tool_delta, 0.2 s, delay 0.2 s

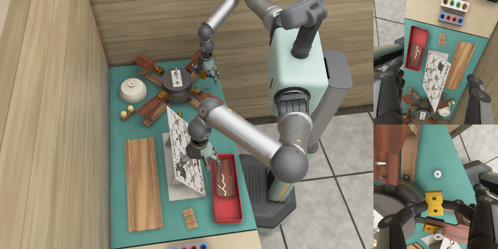R 93 1420 1284, -2 100 2, 94 3 -33, 24, tips 0 -23 129, 23 81 144, 0 18 130, -23 79 145. L 38 1123 579, 0 100 0, -96 0 -26, 126, tips 0 76 145, 23 -74 147, 0 -74 147, -23 -74 147. Base. Camera 1565, 0 83 56, 100 0 0

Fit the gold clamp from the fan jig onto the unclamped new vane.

R521408492508502532485t500508497i500500500m500488495r500500500 L499501500 B500500500
